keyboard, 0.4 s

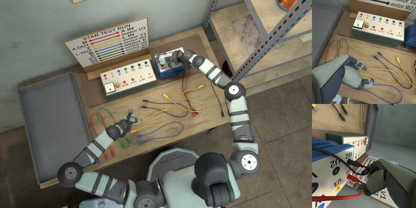R 21 1254 578, -34 68 65, -89 -1 -46, 19, tips 13 16 104, 13 59 105, 6 37 62, -8 34 56. L -98 1256 226, 74 65 18, 66 -65 -38, 17, tips 12 -19 105, 13 -60 105, 6 -37 63, -9 -34 56. Base. Camera 2268, 0 97 24, 100 0 0

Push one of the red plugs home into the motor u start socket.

R> d14 r24 s25 x1 thumb 0 3 1
